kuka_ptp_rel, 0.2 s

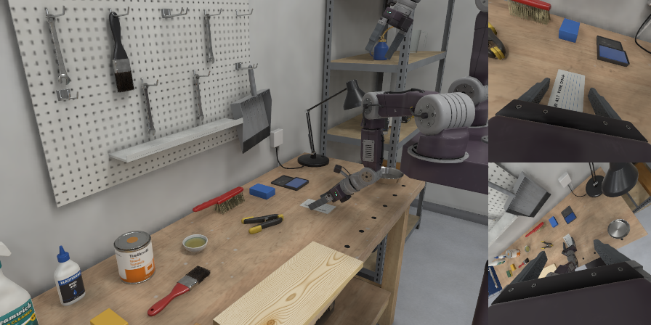R joints 12 -11 92 15 79 -172, 376 -191 597, 39 17 -91, -29 -91 -29, 110. L joints -37 90 96 -145 55 5, 497 10 23, 77 1 -64, 2 -100 1, 91. Torso joints 889. Camera -130 1231 710, 60 -72 -35, -78 -63 -3

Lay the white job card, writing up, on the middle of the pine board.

R: PTP_REL {A1 0.05, A2 0.00, A3 0.01, A4 0.02, A5 0.01, A6 -0.05}
L: PTP_REL {A1 0.00, A2 0.79, A3 -1.07, A4 0.19, A5 -0.28, A6 -0.28}
L: GRIP(86.8)
